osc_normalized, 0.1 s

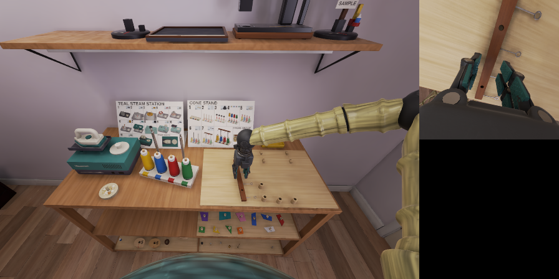R 657 -120 63, -1 0 -100, 11 -99 0, 43. Base. Camera 134 5 744, 75 5 -66, 6 -100 0

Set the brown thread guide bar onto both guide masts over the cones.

[-0.001, 0.001, -0.059, 0.000, 0.000, 0.000, 0.24, 0.000, 0.000, 0.000]
